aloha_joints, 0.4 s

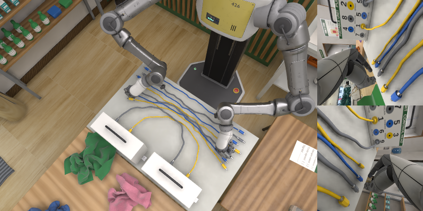R joints 56 48 -102 115 15 -106 85, 536 -301 45, -6 -70 -71, 100 -7 0, 8, tips 16 33 134, 16 69 135, 7 47 80, -11 43 71. L joints 19 43 -56 110 -16 -93 41, 549 342 45, 6 71 -71, -100 8 0, 8, tips 16 -33 134, 17 -69 136, 7 -47 80, -11 -43 71. Torso joints 794. Base. Camera 852 227 1252, -25 -26 -93, -56 83 -8
[0.334, 0.756, -0.980, 1.928, -0.276, -1.624, 0.720, 0.08, 0.016, -0.033, 0.134, 0.017, -0.069, 0.136, 0.007, -0.047, 0.080, -0.011, -0.043, 0.071, 0.972, 0.841, -1.785, 2.009, 0.268, -1.844, 1.485, 0.08, 0.016, 0.033, 0.134, 0.016, 0.069, 0.135, 0.007, 0.047, 0.080, -0.011, 0.043, 0.071, 0.794, 0.000, 0.000, 0.000]

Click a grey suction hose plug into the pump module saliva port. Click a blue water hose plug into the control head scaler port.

[0.339, 0.758, -1.059, 1.890, -0.377, -1.598, 0.696, 0.08, 0.015, -0.033, 0.134, 0.016, -0.069, 0.136, 0.007, -0.047, 0.079, -0.011, -0.043, 0.071, 0.983, 0.806, -1.885, 1.987, 0.160, -1.850, 1.417, 0.08, 0.015, 0.033, 0.134, 0.016, 0.068, 0.135, 0.007, 0.047, 0.080, -0.011, 0.043, 0.071, 0.794, 0.000, 0.000, 0.000]
